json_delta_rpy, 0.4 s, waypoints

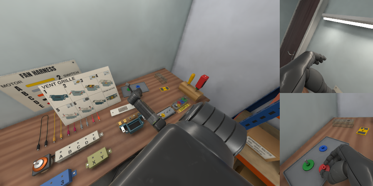R 514 -402 28, 70 -2 -71, -3 -100 0, 6, tips 15 32 124, 15 62 125, 7 44 65, -10 42 59, -22 41 53. L 434 288 590, 89 -36 -28, -44 -84 -33, 96, tips 15 12 123, 21 -106 124, 4 -106 125, -13 -107 122, -28 -104 102. Base. Head -42 47. Camera 54 -54 640, 50 -46 -74, -68 -74 1

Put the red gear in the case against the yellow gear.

{"right": {"position": {"x": -34.4, "y": -22.8, "z": 50.0}, "rotation": {"roll": 3.5, "pitch": 4.9, "yaw": 12.4}, "grip": 0.00, "thumb": {"thumb_x": 0.6, "thumb_y": 4.9, "thumb_z": -0.9}, "index": {"index_x": 1.3, "index_y": -4.9, "index_z": -0.9}, "middle": {"middle_x": 0.0, "middle_y": 0.0, "middle_z": 0.7}, "little": {"little_x": 1.0, "little_y": -0.2, "little_z": 0.8}}, "left": {"position": {"x": -0.8, "y": -0.5, "z": 0.5}, "rotation": {"roll": -0.2, "pitch": 0.0, "yaw": 0.1}, "thumb": {"thumb_x": -0.1, "thumb_y": -0.1, "thumb_z": 0.0}, "index": {"index_x": 0.0, "index_y": 0.1, "index_z": 0.0}, "middle": {"middle_x": 0.0, "middle_y": 0.1, "middle_z": 0.0}, "ring": {"ring_x": -0.1, "ring_y": -0.1, "ring_z": 0.0}}, "base": {"forward": -0.5, "left": -0.7, "turn_left": 0.0}, "head": {"pan": 0.1, "tilt": 0.0}}
